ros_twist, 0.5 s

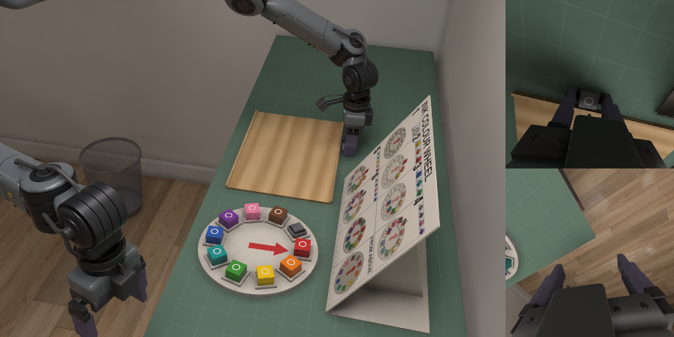R 349 -259 957, 0 0 -100, 0 -100 0, 94. L 395 555 815, 0 0 -100, 43 -90 0, 46. Base. Camera 790 -589 1641, -41 68 -61, 85 53 2

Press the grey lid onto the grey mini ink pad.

right_twist: {linear: {x: 0.000, y: 0.000, z: 0.000}, angular: {x: 0.00, y: 0.00, z: 0.00}}
right_gripper: {position: 0.094}
left_twist: {linear: {x: 0.000, y: -0.001, z: -0.001}, angular: {x: 0.00, y: 0.00, z: 0.00}}
left_gripper: {position: 0.020}
cmd_vel: {linear: {x: 0.000, y: 0.000}, angular: {z: 0.000}}
